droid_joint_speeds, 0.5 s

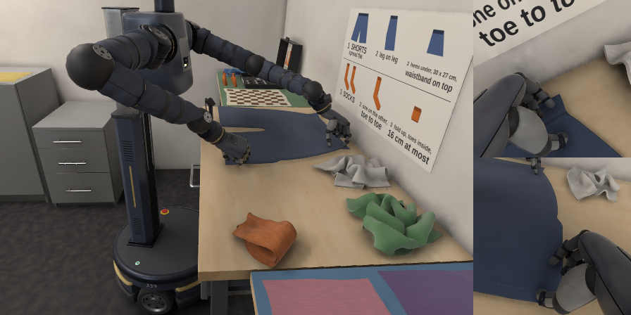R joints 55 94 -98 134 26 -17 83, 350 -262 157, -2 47 -88, 100 6 1, 26, tips 16 19 124, 15 75 126, 7 43 74, -10 40 66, -21 39 59. L joints 70 -3 -79 45 37 -57 77, 715 -70 158, 6 -26 -97, -97 -23 0, 26, tips 15 -18 125, 15 -75 125, 6 -43 74, -10 -40 66, -22 -39 60. Torso joints 698. Base. Camera 437 -1189 624, -8 89 -45, 99 11 4

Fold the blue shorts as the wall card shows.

[0.01, -0.04, 0.03, -0.03, 0.08, -0.01, -0.05, 0.86, 0.001, 0.009, 0.000, 0.001, -0.013, 0.000, 0.000, 0.000, 0.000, 0.000, 0.000, 0.000, 0.000, 0.000, 0.000, 0.05, 0.05, -0.15, 0.11, 0.08, -0.01, 0.12, 0.85, 0.000, -0.010, 0.000, 0.001, 0.010, 0.000, 0.000, 0.000, 0.000, 0.000, 0.000, 0.000, 0.000, 0.000, 0.000, 0.001, 0.000, 0.000, 0.000]
